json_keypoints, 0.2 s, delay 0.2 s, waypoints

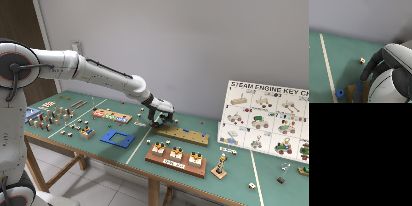R 603 -334 24, 4 -6 -100, 63 -77 7, 16, tips 24 40 155, 25 93 156, 9 62 105, -14 57 93, -30 55 84. Camera -124 -455 530, 87 19 -45, 23 -97 2
{"arm": {"points": [598.9, -326.5, 143.7, 591.9, -320.0, 22.8, 614.6, -347.9, 25.3], "thumb": [24.4, 40.2, 154.7], "index": [24.8, 93.0, 156.4], "middle": [9.2, 62.1, 105.5], "ring": [-14.0, 56.7, 93.4], "little": [-30.1, 55.3, 84.5]}}

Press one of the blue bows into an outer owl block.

{"arm": {"points": [598.6, -326.4, 139.8, 592.0, -320.0, 18.9, 614.4, -347.6, 21.4], "thumb": [24.4, 40.3, 154.8], "index": [24.7, 93.0, 156.4], "middle": [9.2, 62.2, 105.7], "ring": [-13.7, 56.4, 92.9], "little": [-29.6, 55.3, 84.4]}}
